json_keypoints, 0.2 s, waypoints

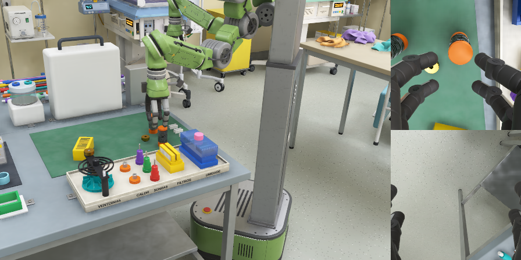R 443 -194 117, 0 0 -100, 1 100 0, 126, tips 18 -74 147, 18 74 147, -18 74 147, -18 -74 147. L 217 531 94, 0 0 -100, -62 78 0, 40, tips 19 28 147, 18 -28 147, -18 -28 147, -18 28 147. Base. Camera -294 1670 650, 28 -86 -43, -94 -33 3
{"right": {"points": [443.4, -193.5, 237.4, 442.3, -266.6, 117.4, 443.5, -120.6, 117.4], "thumb": [18.4, -73.8, 146.7], "index": [18.4, 73.7, 146.7], "middle": [-18.4, 73.7, 146.7], "ring": [-18.4, -73.7, 146.7]}, "left": {"points": [217.2, 531.8, 214.1, 198.4, 554.9, 94.0, 235.9, 507.9, 94.2], "thumb": [18.6, 28.1, 146.8], "index": [18.4, -28.1, 146.6], "middle": [-18.4, -28.5, 146.6], "ring": [-18.4, 28.2, 146.7]}, "base": [0.0, 0.0, 0.000]}

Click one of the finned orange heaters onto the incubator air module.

{"right": {"points": [443.3, -193.9, 237.3, 442.3, -266.8, 117.2, 443.5, -120.8, 117.3]}, "left": {"points": [216.9, 531.5, 212.7, 198.7, 554.7, 92.6, 236.5, 507.5, 92.9], "thumb": [18.6, 28.2, 146.8], "index": [18.4, -28.6, 146.9], "middle": [-18.4, -28.7, 147.1], "ring": [-18.4, 28.1, 146.9]}, "base": [-0.1, -0.2, 0.000]}
